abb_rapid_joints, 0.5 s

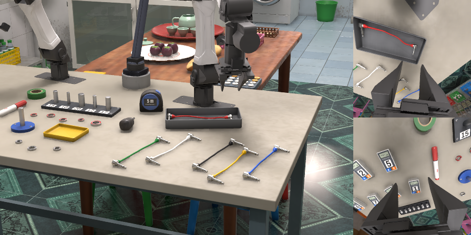R joints -1 26 72 84 88 0, 398 -297 127, -2 4 -100, 2 100 4, 75. L joints -47 -5 111 76 90 -13, 185 451 114, -3 -4 -100, -57 82 -1, 45. Camera 1630 1112 630, -81 -47 -36, -50 87 -1
T_ROB_R: MoveAbsJ [-0.6,25.9,71.5,83.5,88.0,0.3], vmax, fine, tool0;
T_ROB_R: g_MoveTo 75.0;
T_ROB_L: MoveAbsJ [-47.5,-4.6,111.1,76.4,89.9,-13.0], vmax, fine, tool0;
T_ROB_L: g_MoveTo 45.0;

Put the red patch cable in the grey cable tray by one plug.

Stop;
